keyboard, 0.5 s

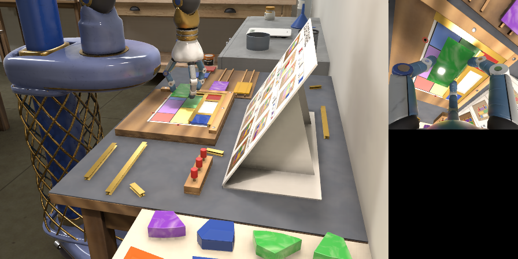R -26 378 1021, -1 100 1, 97 1 -25, 65, tips 0 -44 146, 33 20 146, -33 19 146. Base. Camera 435, -1 45 89, 100 2 0

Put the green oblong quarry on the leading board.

> f17 x15
